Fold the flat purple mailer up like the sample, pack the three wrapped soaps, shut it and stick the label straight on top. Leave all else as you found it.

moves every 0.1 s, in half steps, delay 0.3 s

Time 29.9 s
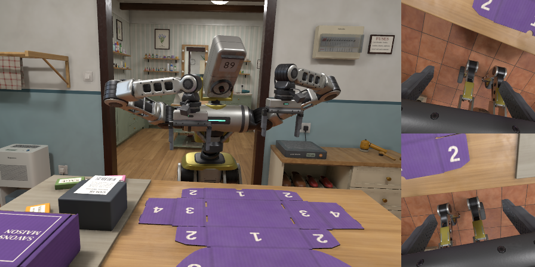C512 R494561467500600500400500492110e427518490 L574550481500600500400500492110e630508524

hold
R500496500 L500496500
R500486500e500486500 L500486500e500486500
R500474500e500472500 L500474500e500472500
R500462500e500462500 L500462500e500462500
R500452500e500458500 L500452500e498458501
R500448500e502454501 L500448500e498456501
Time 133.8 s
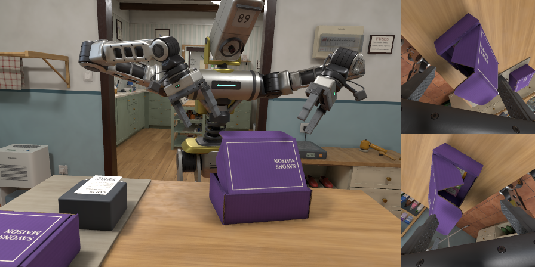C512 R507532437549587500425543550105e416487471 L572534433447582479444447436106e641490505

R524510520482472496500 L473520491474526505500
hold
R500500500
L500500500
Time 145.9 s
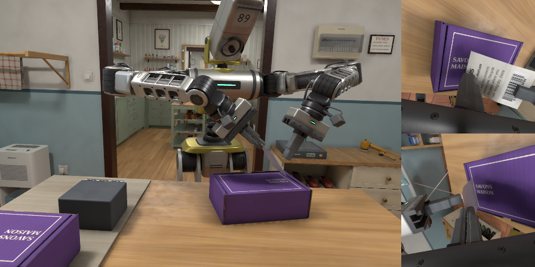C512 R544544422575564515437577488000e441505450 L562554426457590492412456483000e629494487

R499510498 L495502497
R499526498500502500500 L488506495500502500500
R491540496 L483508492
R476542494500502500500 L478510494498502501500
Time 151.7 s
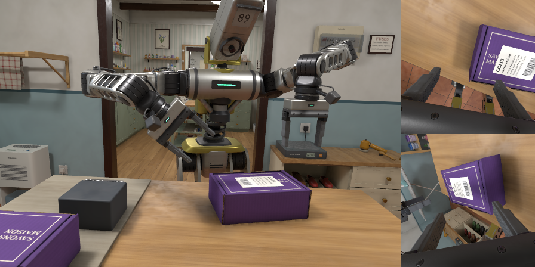C512 R504545415575564513437577489079e418508465 L574546432500600500402500482091e620478487

hold
hold
hold
hold
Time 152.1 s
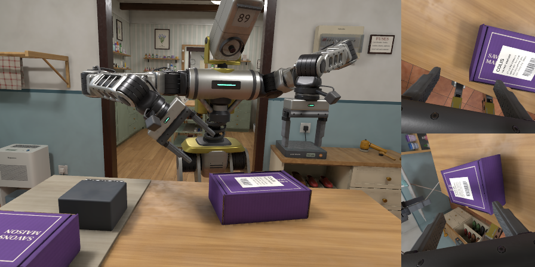C512 R504545415575564513437577489079e418508465 L574546432500600500402500482091e620478487

done
